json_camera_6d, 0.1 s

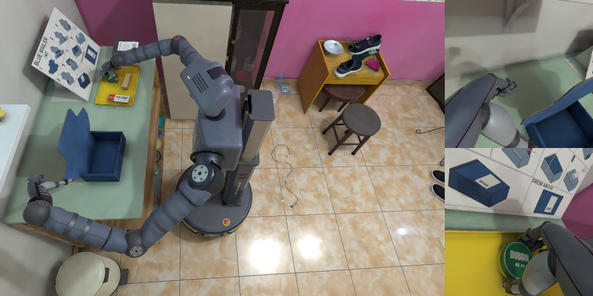R -631 -400 1480, -11 45 88, -79 -58 19, 64, tips 16 11 124, 21 91 128, 4 89 126, -12 88 121, -27 86 110. L -617 115 959, 15 -28 95, 99 7 -14, 96, tips 15 12 123, 21 -106 124, 4 -106 125, -13 -107 122, -28 -104 102. Base. Camera 1184, 8 -47 -88
{"right": {"position": [-0.631, -0.400, 1.480], "rotation": [-0.597, 0.681, -0.424, -0.794, -0.576, 0.193], "gripper": 0.064, "thumb": [0.016, 0.011, 0.124], "index": [0.021, 0.091, 0.128], "middle": [0.004, 0.089, 0.126], "ring": [-0.012, 0.088, 0.121], "little": [-0.027, 0.086, 0.110]}, "left": {"position": [-0.617, 0.115, 0.959], "rotation": [0.032, -0.957, -0.290, 0.988, 0.075, -0.136], "gripper": 0.096, "thumb": [0.015, 0.012, 0.123], "index": [0.021, -0.106, 0.124], "middle": [0.004, -0.106, 0.125], "ring": [-0.013, -0.107, 0.122], "little": [-0.028, -0.104, 0.102]}, "base": [0.000, 0.000, 0.000]}

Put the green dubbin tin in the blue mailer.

{"right": {"position": [-0.626, -0.409, 1.446], "rotation": [-0.583, 0.690, -0.428, -0.804, -0.564, 0.186], "gripper": 0.049, "thumb": [0.015, 0.025, 0.122], "index": [0.021, 0.092, 0.128], "middle": [0.004, 0.076, 0.124], "ring": [-0.012, 0.088, 0.121], "little": [-0.027, 0.089, 0.109]}, "left": {"position": [-0.617, 0.115, 0.959], "rotation": [0.032, -0.957, -0.289, 0.988, 0.074, -0.136], "gripper": 0.094, "thumb": [0.015, 0.008, 0.124], "index": [0.021, -0.101, 0.125], "middle": [0.004, -0.101, 0.125], "ring": [-0.013, -0.103, 0.122], "little": [-0.028, -0.101, 0.104]}, "base": [0.000, 0.000, 0.000]}
